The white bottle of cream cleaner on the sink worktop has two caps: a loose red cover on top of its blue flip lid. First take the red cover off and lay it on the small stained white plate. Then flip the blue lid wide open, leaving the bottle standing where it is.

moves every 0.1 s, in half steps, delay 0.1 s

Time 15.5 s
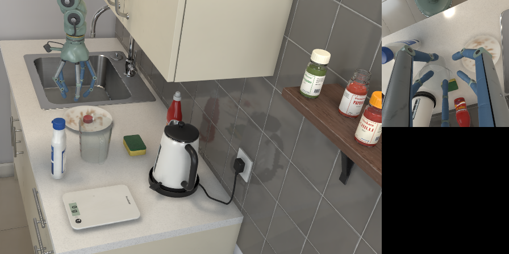C532 R430715628500600501577499564058t500465691i533489692m521528692r479529692l467489692e391602627

R491472399
R488480399
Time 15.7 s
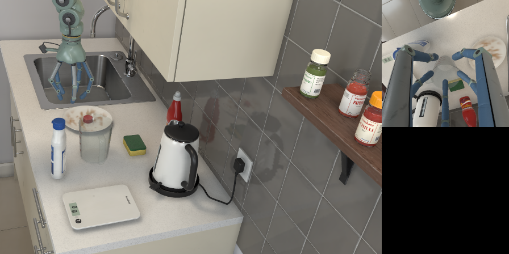C532 R429712618501600501577499564058t500465691i533489692m521528692r479529692l467489692e390598620

R490486400
R492494407
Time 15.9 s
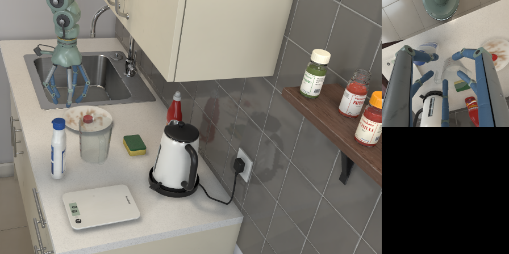C532 R428710610500600501577499564058t500465691i533489692m521528692r479529692l467489692e390595613

R492506420
R492520445e508510471
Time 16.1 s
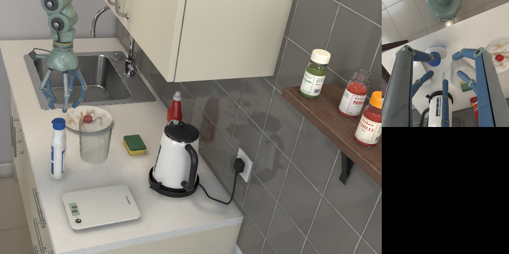C532 R427709600500600501577499564058t500465691i533489692m521528692r479529692l467489692e390594605

R493526467
R497516485
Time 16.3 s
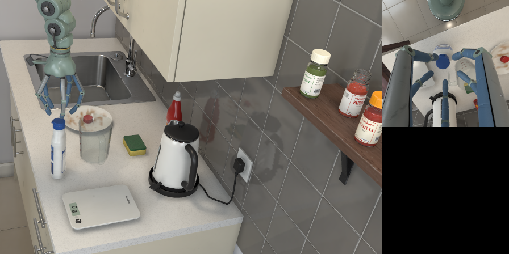C532 R426711593500600501577499564058t500465691i533489692m521528692r479529692l467489692e391594601

hold
R502500501
